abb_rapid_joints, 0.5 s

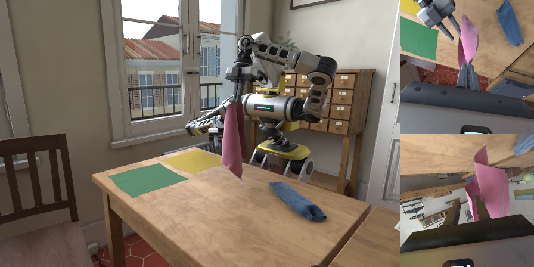R joints 54 34 -65 124 20 -49 46, 467 41 906, 67 69 -29, -72 70 0, 34. L joints 130 26 -93 84 111 -101 65, 453 102 1105, 27 2 -96, -9 100 0, 2. Torso joints 275. Base. Camera 1203 718 1210, -65 -72 -24, -74 67 -1
T_ROB_R: MoveAbsJ [54.3,33.6,-65.4,124.3,20.1,-48.6,45.9], vmax, fine, tool0;
T_ROB_R: g_MoveTo 33.7;
T_ROB_L: MoveAbsJ [130.4,25.6,-92.6,84.1,111.1,-101.5,65.1], vmax, fine, tool0;
T_ROB_L: g_MoveTo 2.4;
Set_torso [274.6];
Set_base [0.0,0.0,0.0];

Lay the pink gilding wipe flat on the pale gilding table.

T_ROB_R: MoveAbsJ [54.8,29.0,-66.2,118.3,19.1,-46.9,45.1], vmax, fine, tool0;
T_ROB_L: g_MoveTo 5.6;
Set_base [-0.1,0.0,0.0];
